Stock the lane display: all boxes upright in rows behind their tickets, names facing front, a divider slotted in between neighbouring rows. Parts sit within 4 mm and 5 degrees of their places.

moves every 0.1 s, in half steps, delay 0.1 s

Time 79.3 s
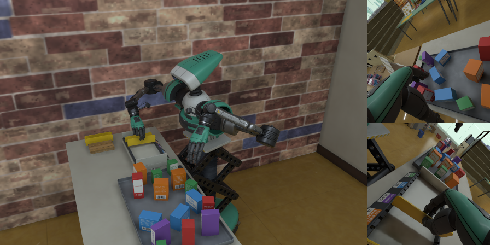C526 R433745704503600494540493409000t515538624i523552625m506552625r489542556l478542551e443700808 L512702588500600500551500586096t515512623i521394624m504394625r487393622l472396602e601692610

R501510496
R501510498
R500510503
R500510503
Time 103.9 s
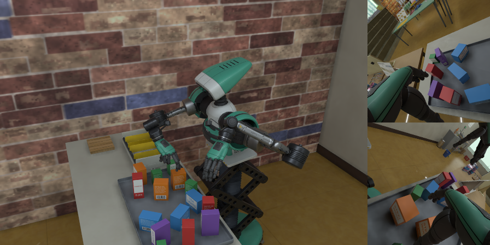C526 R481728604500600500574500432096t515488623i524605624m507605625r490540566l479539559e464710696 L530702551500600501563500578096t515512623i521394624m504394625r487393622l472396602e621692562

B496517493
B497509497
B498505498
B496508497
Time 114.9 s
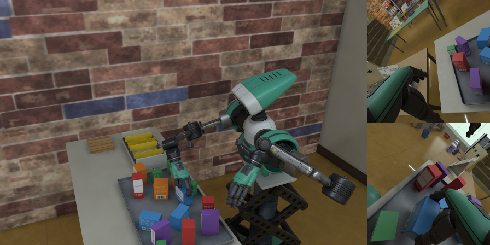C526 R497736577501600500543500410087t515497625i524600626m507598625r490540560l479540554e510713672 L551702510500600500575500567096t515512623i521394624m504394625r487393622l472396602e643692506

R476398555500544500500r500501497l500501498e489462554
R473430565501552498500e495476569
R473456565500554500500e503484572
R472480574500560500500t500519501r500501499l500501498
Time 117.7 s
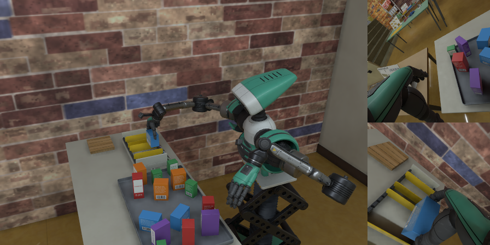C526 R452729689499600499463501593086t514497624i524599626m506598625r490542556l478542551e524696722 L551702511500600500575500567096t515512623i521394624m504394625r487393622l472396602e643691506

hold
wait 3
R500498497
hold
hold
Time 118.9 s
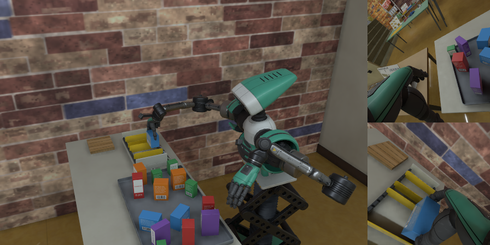C526 R453730688499600499463500593086t514497624i524599626m506598625r490542556l478542551e524696722 L551702511500600500575500567096t515512623i521394624m504394625r487393622l472396602e643692506

R504524498
R503544500
R503554502
R503550502
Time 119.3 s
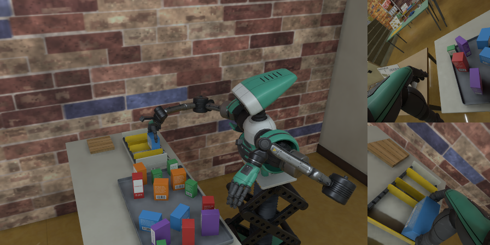C526 R454736688499600499463500593086t514497624i524599626m506598625r490542556l478542551e525699723 L551702511500600500575500567096t515512623i521394624m504394625r487393622l472396602e643692506

R506542502
R504534501
R504518501
hold
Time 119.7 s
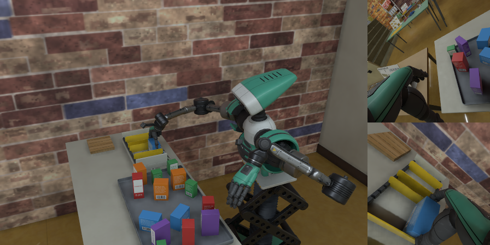C526 R455744688499600499463500593086t514497624i524599626m506598625r490542556l478542551e526701724 L551702511500600500575500567096t515512623i521394624m504394625r487393622l472396602e643692506

R500506500500500500500
Ri498490501m500491500r500501500
Rt501514501i499493501m500494500
Rt501505501i500498501m500498500r500501500
R500502500t500499500i501501500m500501500r500499500
Rt500499500i501501500m500501500r500499500
R500500500t500499500i500501500m500502500
R501492498t500499500i500502500m500502500e499490502
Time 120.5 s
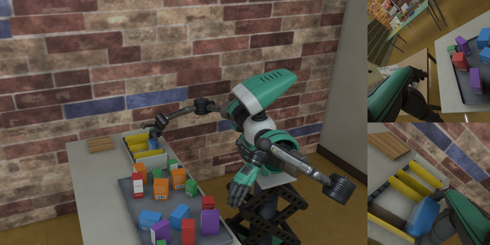C526 R455744688498600499464500593091t514495624i524601625m506600625r490542556l478542551e526701724 L551702511500600500575500567096t515512623i521394624m504394625r487393622l472396602e643692506

R501478498t501494499i500503499m500505500r500500501l500499501
R501462498t501493499i500503499m500505500r500499502l501497503
R503454492500496500500t501495499r500499506l500499504
R509462469500484500500t500499500i499501500r500499504l500499503
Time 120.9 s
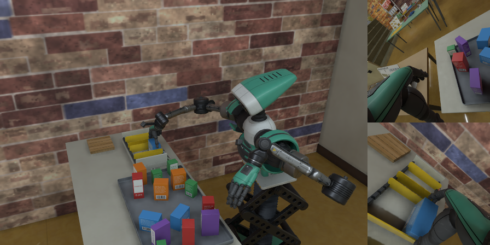C526 R455739688498600499463500593096t515488623i524605624m506605625r490541558l478540553e526699724 L551702511500600500575500567096t515512623i521394624m504394625r487393622l472396602e643692506

R516472439500472500500l501500505
R526480407501460498500r500500502
R531484386501450498500l501500504e478496473
R534490373500442500500r500500502l500500502e476494469
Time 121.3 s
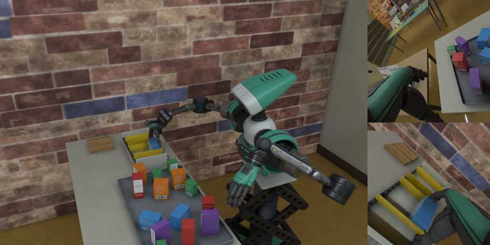C526 R458734674499600499444500583096t515488623i523606624m506605625r490541562l479539558e522698720 L551702511500600500575500567096t515512623i521394624m504394625r487393622l472396602e643692506

R535496371500442500500r500500502
R536500369500442500500r500500502
R536502369500442500500r500500502
R536500369500440500500e472502448
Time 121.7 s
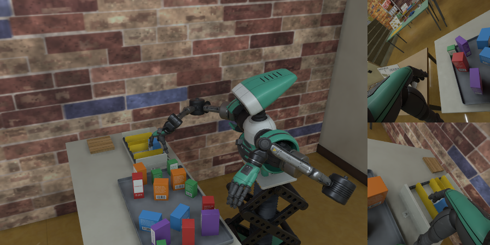C526 R464733651499600500418499558096t515488623i523606624m506605625r490541564l479539559e518698714 L552702511500600500575500567096t515512623i521394624m504394625r487393622l472396602e643692506

R536500369500440500500e472498444
R535498371500442500500e473498439
R535500371500442500500e474502435
R535500371498442499500e476502432
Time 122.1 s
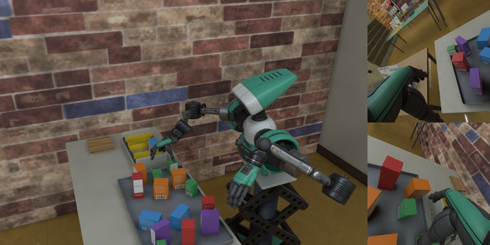C526 R472733624499600500402499520096t515488623i523606624m506605625r490541566l479539559e512699702 L551702511500600500575500567096t515512623i521394624m504394625r487393622l472396602e643691506

R535500371498442499500e480500430
R535500371498442499500e486500426
R536502369500442500500e488500423
R536506369499442502500e492504421
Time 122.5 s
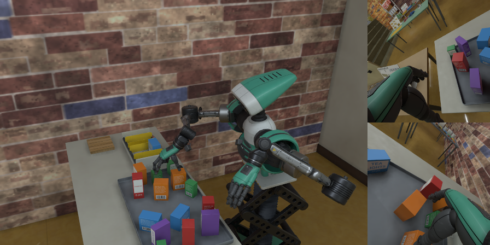C526 R478733597500600500402500479096t515488623i523606624m506605625r490541566l479539559e508699687 L551702511500600500575500567096t515512623i521394624m504394625r487393622l472396602e643692506

R534512370497442500500e498506420
R532516371498442499500e504508418
R533522374498442499500e510510414
R532524379497444500500e513510414
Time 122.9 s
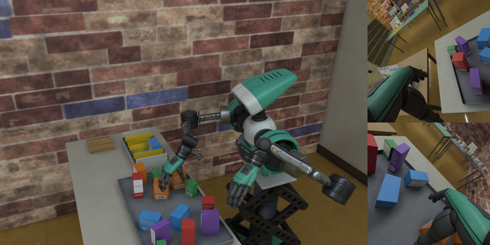C526 R486735571500600501419501441096t515488623i523606624m506605625r490541566l479539559e507699670 L551702510500600500575500567096t515512623i521394624m504394625r487393622l472396602e643691506

R530522387497450500500
R522518411497462500500
R514512438497472500500e515496454
R506506469497486500500e507492478
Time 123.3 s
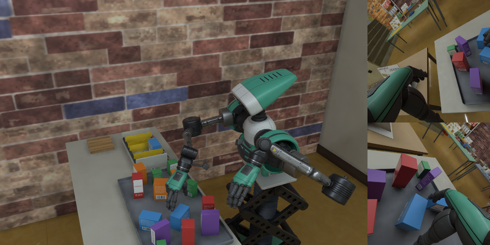C526 R492740547500600501446501416096t515488623i523606624m506605625r490541566l479539559e511700651 L551702510500600500575500567096t515512623i521394624m504394625r487393622l472396602e643692506

R500500490
hold
hold
hold
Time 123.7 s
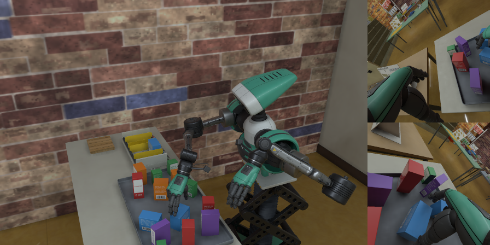C526 R493741544500600500450500413096t515488623i523606624m506605625r490541566l479539559e511700650 L552702511500600500575500567096t515512623i521394624m504394625r487393622l472396602e643692506

hold
R499500502
hold
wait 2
R502518501e499494502
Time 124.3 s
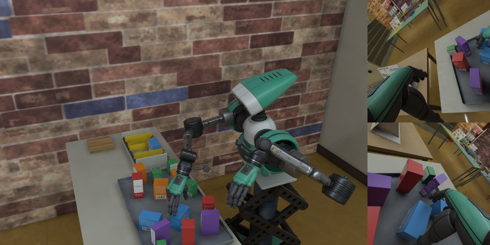C526 R492741544500600500450500414096t515488623i523606624m506605625r490541566l479539559e511700650 L551702511500600500575500567096t515512623i521394624m504394625r487393622l472396602e643692506

R504538501501500498500e499492502
R504546501
R502540501
R502524501
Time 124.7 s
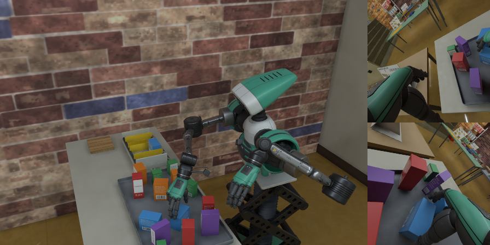C526 R493747544501600500450501414096t515488623i523606624m506605625r490541566l479539559e511699650 L551702511500600500575500567096t515512623i521394624m504394625r487393622l472396602e643692506

hold
hold
hold
Ri500498501
Rt500502501i500499500m500497500
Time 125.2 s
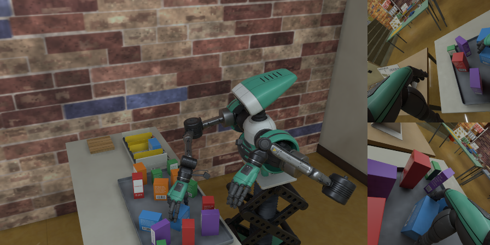C526 R493750544501600500450501414096t515488623i523607624m506605625r490541566l479539559e511701650 L551702511500600500575500567096t515512623i521394624m504394625r487393622l472396602e643692506

Rt500504501m500495500
Rt500504501m500495500
Rt500507500m500495500
Rt500501500m500495500
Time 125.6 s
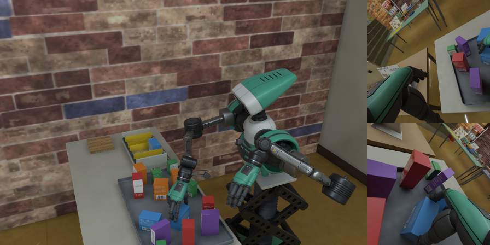C526 R493750544501600500450501414094t515492624i523604625m506600625r490541566l479539559e511701650 L551702511500600500575500567096t515512623i521394624m504394625r487393622l472396602e643692506

Rm500495500
Rt500501501i501500500m500499500
Rt500512502i500498501m500498500
Rt500520502i500495501m500495500r500500497l500500497
Rt500523502i500493502m500491500l501500497
R499498502t500518501i500492502m500489500r500500497
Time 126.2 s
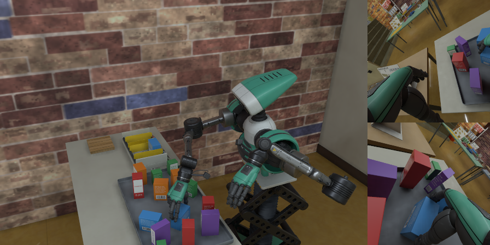C526 R493750544501600500450501414088t515497625i523602625m506599625r490541564l478539558e511701650 L552702511500600500575500567096t515512623i521394624m504394625r487393622l472396602e643692506

R497478508500502500500i500491502m500487500r500500497l501501498
R491456518500508500500l500500498
R482432544500522500500t500518501i499494501m500488500r500500497l500500498
R473420572500534500500r500501497l500500498e480456555
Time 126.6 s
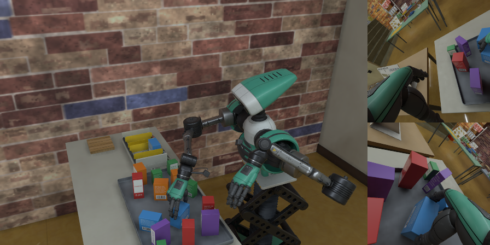C526 R492746546501600500448500415087t515497624i524600626m506598625r490541561l479540555e510699652 L551702510500600500575500567096t515512623i521394624m504394625r487393622l472396602e643692506

R467410590500540500500e481448568
R463408595502544501500r500501497l500501498
R463414592503544500500
R465426589503542500500
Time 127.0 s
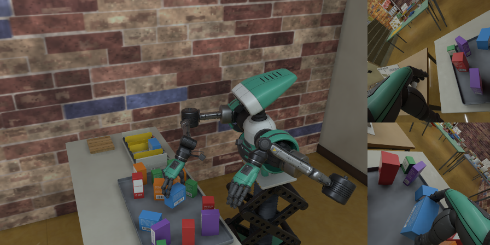C526 R485727565500600500425500434086t515497624i523600626m506598625r490541557l479540552e507688667 L551702511500600500575500567096t515512623i521394624m504394625r487393622l472396602e643692506

R462452597501544498500r499501499l500501499
R458478609500550500500e501482568
R454494621502556501500e503490572
R450496628503560500500e507492573
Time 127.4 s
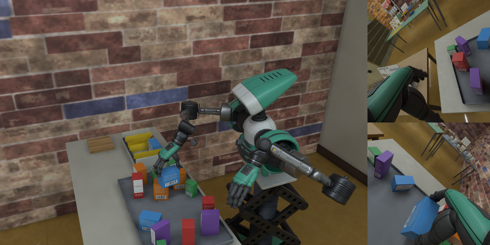C526 R479719582500600499410500457086t515498624i523600626m506598625r490542556l478542551e506686677 L551702510500600500575500567096t515512623i521394624m504394625r487393622l472396602e643692506

R448500631503562500500e510498570
R447498633502562501500e514496568
R448500634503562500500e516500565
R448498634501562498500e518500559
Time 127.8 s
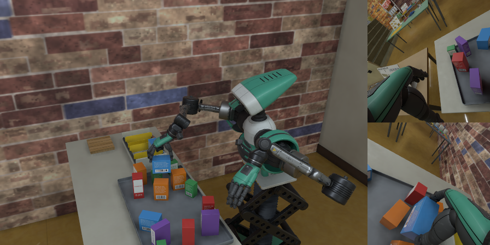C526 R468719611500600500400500504086t515498624i523600626m506598625r489542556l478542551e509685695 L551702510500600500575500567096t515512623i521394624m504394625r487393622l472396602e643692506

R448498631500562500500e519500555
R447500633502562501500e518500549
R447498633502562501500e517502541
R448498634503564500500e516502535
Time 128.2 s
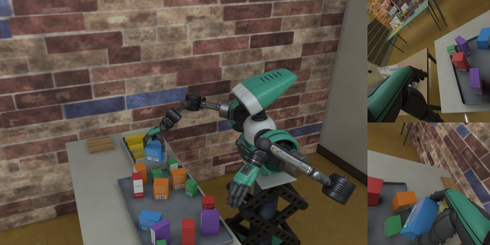C526 R457719638500600500411500545086t515498624i523600626m506598625r489542556l478542551e513685706 L552702511500600500575500567096t515512623i521394624m504394625r487393622l472396602e643692506

R450498632502564501500e514502528
R450500632502562501500e513498525
R450506628502558501500
R453510618502554501500
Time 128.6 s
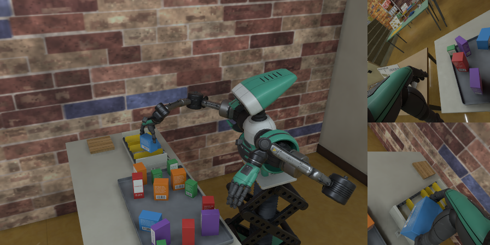C526 R449719662500600500434500575086t515498624i523600626m506598625r489542556l478542551e516685710 L551702511500600500575500567096t515512623i521394624m504394625r487393622l472396602e643692506

R464514593502544501500
R475510566502532501500i501496501r500501499
R487506533500516500500
R497500510500506500500
